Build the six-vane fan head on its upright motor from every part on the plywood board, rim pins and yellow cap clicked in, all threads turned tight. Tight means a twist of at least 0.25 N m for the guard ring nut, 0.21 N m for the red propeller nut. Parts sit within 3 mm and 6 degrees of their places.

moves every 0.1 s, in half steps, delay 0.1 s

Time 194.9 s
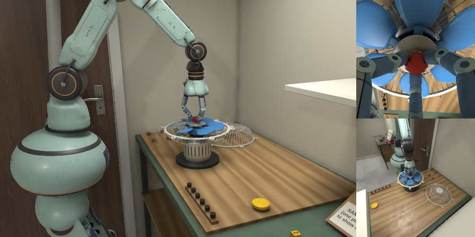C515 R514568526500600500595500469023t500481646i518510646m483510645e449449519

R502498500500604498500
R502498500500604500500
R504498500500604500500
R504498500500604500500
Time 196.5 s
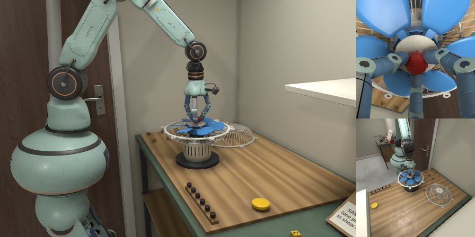C515 R514568526501600501404501471024t500481646i518510646m483510645e449449519

R500496498t500515493i481488489m518490490
Rt500499500i499500500m501500500
Rt500498500i502501500m498501500
R500496498t500496500i503502500m497502500
Rt500494500i505503500m495503500
R500500500500492500500t500493500i505503500m494503500
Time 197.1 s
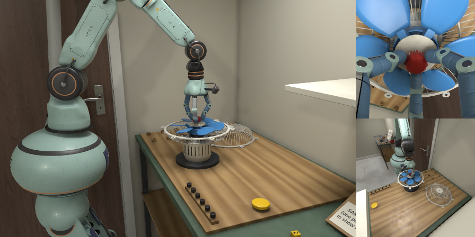C515 R514567526501600501404501471033t500476646i521512646m479513646e449448519

R500502500500456500500t500496500m496502500
R500502500500418500500
R500502500500398500500i500501500
R500502500500394500500
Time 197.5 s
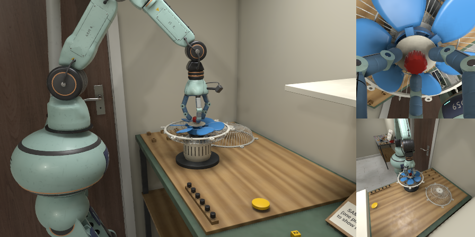C515 R514568526501600501431501427041t500472646i525514647m476515646e449449519

R500502500500394500500
R500500500500396500500
R500500500500394500500
R502500500500394500500
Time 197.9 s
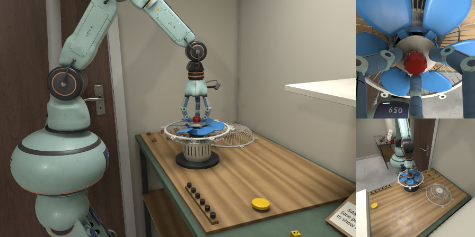C515 R514568526500600500503500400041t500472646i525514647m476515646e449449519

R502500500500392500500
R500500500500394500500
R500500500500394500500
R500500500500396500500
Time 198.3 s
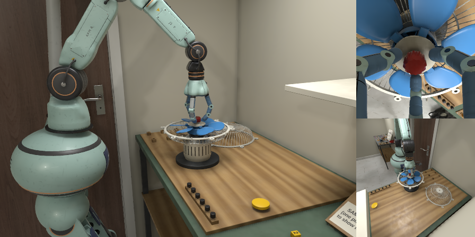C515 R514568526501600500573500432041t500472646i525514647m476515646e450449519

R500500500500394500500
R500498500500394500500
R500500500500394500500
R500500500500394500500
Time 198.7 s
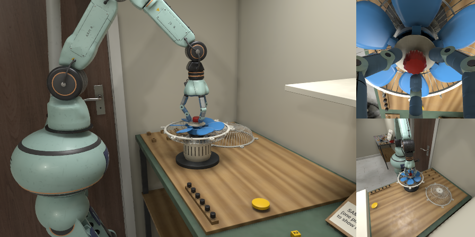C515 R514568526501600500600499505041t500472646i525514647m476515646e449449519

R500500500500394500500
R500500500500402500500
R500500500500438500500
hold
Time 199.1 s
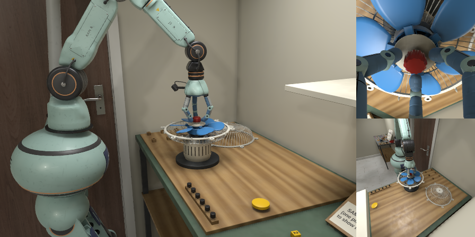C515 R514568526501600500576499565041t500472646i525514647m476515646e449449519

hold
R500500500500500500500
hold
Rt500504500i496497500m503498500
hold
Rt500504500i496497500m503498500
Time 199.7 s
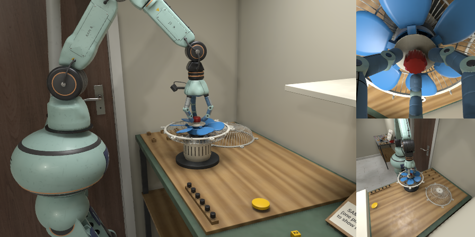C515 R514568526501600500575499566036t500474646i522513647m477514646e449449519

Rt500504500i496498500m503498500
Rt500504500i496498500m503498500
Rt500504500i499500500m503498500
Rt500499500m503498500
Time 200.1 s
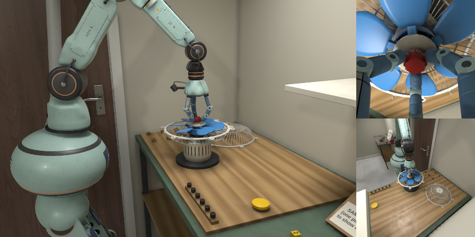C515 R514568526501600500575499566029t500478647i520511647m481511646e449449519

Rt500499500m503498501
Rm504498501
Rt500507497i491495496m507496496
Rt500518492i478487488m519489488
Rt500526486i469482479m528483478
R500500500500508500500t500521490i475485484m523486484
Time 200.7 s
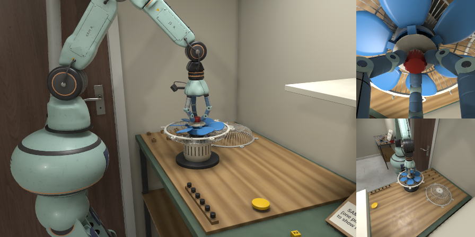C515 R514568526501600500575499566025t500479646i518511646m484510646e449449519

R500498500500544500500
R500498500500584500500
R500498500500604500500m522485485
R500498500500608500500
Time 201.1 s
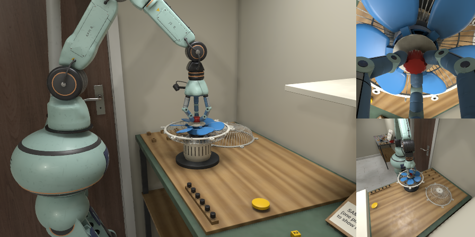C515 R514568526501600500596499529024t500479646i518510646m485511645e450449519

R500498500500606500500
R500498502500602500500
R500498502500582500500t500523488i471485481m524482482
R500498502500558500500t500526486i468484478m527480479
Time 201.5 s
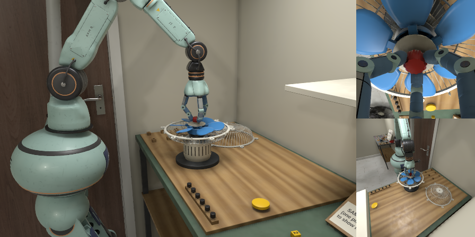C515 R514568526500600500589500455024t500479646i518510646m485511646e450449519

R500498502500548500500t500528484i466482475m529479476
R502498502500546498500
R502498502500546498500m529478476
R502498502500544500500
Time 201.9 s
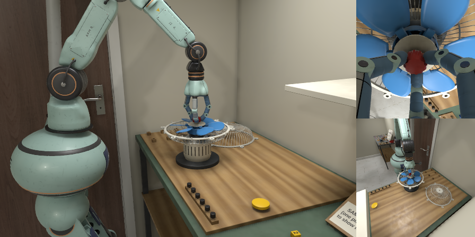C515 R514568526501600500567500426023t500480646i517510646m485511645e449449519

R502498502500544500500
R502498502500544500500
R502498502500546500500
R502498502500544500500
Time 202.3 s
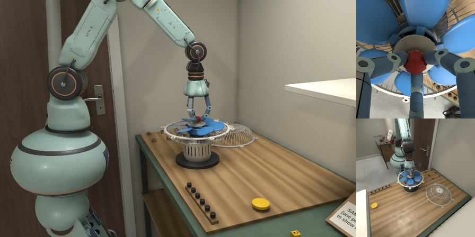C515 R514568526500600501540500408023t500480646i518510646m485511645e450449519

R502498502500534500500
R504498502500522500500i465483474m527476476
R504498502500516498500
R504498502500516498500
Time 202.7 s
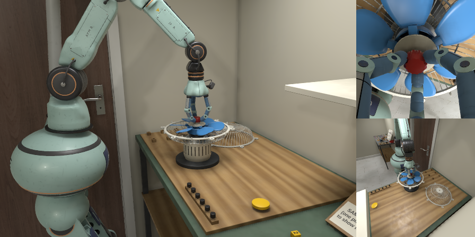C515 R514568526500600501518501402023t500480646i518509646m486511645e449449519

R504498502500516500500
R504498502500516500500
R504498502498516500500i464485474m526475476
R504498502498516500500
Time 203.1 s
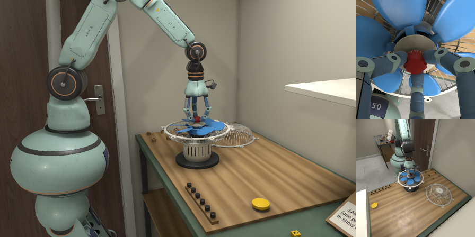C515 R514568526501600501507501400023t500480646i518509646m486512645e450449519

R504498502500516500500
R504498502500516500500
R504498502500516498500m526474477
R504498502500516498500
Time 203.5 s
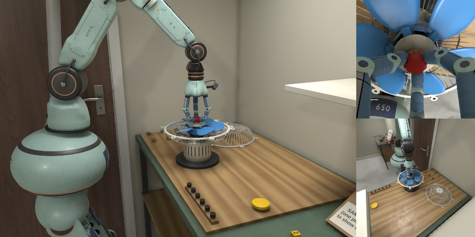C515 R514568526500600500496500400023t500480646i518509646m486512645e449449519

R504498502500516500500
R500500500500496500500i464486474m525473476
hold
hold
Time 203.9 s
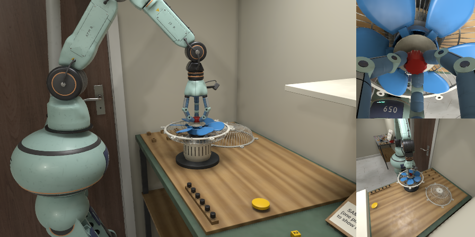C515 R514568526501600500494500400023t500480646i517510646m485511645e449449519

hold
hold
R500500500500510500500
R500500500500518500500
R500500500500520500500
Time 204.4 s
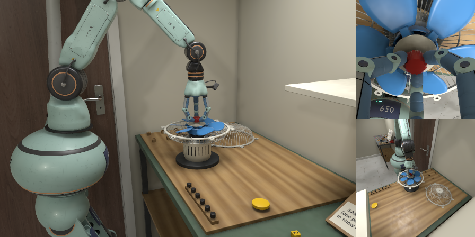C515 R514568526501600500490501400023t500480646i518509646m485511645e449449519

R502500502500520500500t500528483i464487475m525472476
R500500500500496500500
hold
Ri463489475m524470476
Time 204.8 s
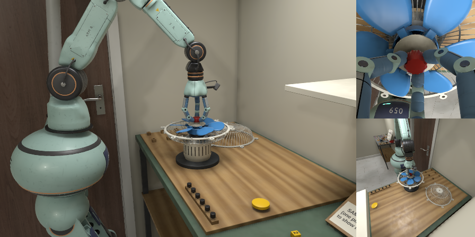C515 R514568526501600501488501401023t500480646i518509646m486512645e449449519

R500500500
hold
Rt500519490i476489486m519480485
R498498500t500505498i494498498m504495498
Rt500498500i501500500m499501500
Rt500497500i502502500m497502500
R500494500t500494500i504504500m492503500
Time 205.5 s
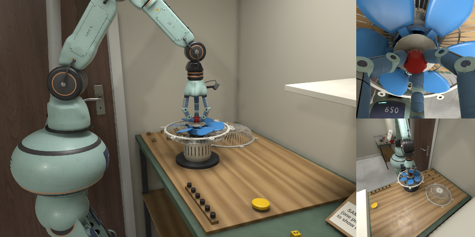C515 R513568526501600501488501401027t500478646i520510646m485513646e449448519

R500480500t500493500i505505500m490502500
R500468500t500496501m492501501
R500462500i502502500m496500501
R502466500
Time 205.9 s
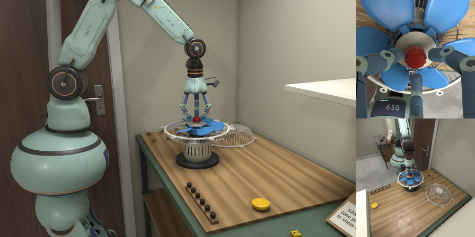C515 R513563526501600501487501401041t500471646i525514646m476515646e446446518

R502482500
hold
R500500500
hold
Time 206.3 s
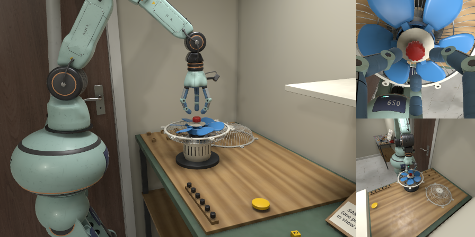C515 R514560526501600501487501401042t500472647i525515646m475515647e445446518

Rt500498500i501500500m499500500
Rt500489503i509505503m491505503
Rt500471505i525514505m475514505
Rt500461502i538522502m462522502
Rt500459497i536521497m463521497
Rt500473495i524514495
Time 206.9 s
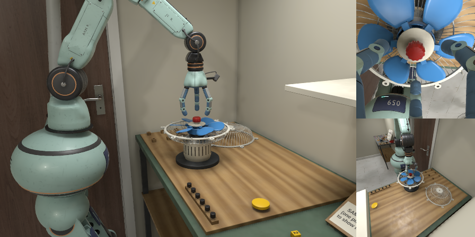C515 R514560526501600501487501401109t500438651i554531651m446531652e445446518

Rt500486496m489506496
hold
hold
Rt500501500
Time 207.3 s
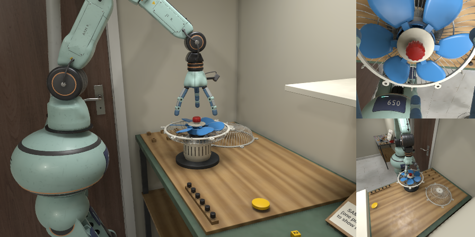C515 R514560526501600501487501401142t500418647i571541647m429541647e445446518

R503500492500498500500t500509501i493496500m507496500
R514500469500496500500t500513500i490494500m510494500
R526498442500492500500t500511499i491495499m509495499
R539498415500490500500t500508499i492495499m508495499
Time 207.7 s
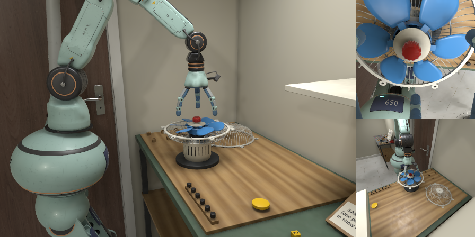C515 R515560522501600501489501401128t500428647i563536647m438536647e446447516

R547500393500486500500t500506500i491495500m509495500
R551504383500484500500t500505500i490494500m510494500
R553512380498484500500t500505500i490494500m510494500
R551524385498484500500t500506500i490494500m510494500
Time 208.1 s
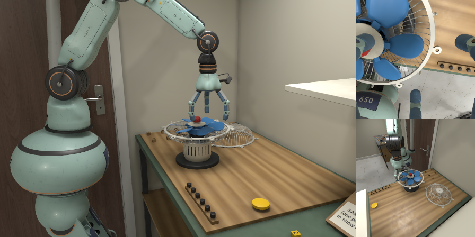C515 R526560498500600501500501400107t500436647i552530647m448530647e455452507

R549536387498484498500t500507500i490494500m510494500
R549548389498484498500t500508500i490494499m510494499
R547556393498484498500t500509500i490494495m510494495
R544568399498484500500t500509500i490495492m509495492
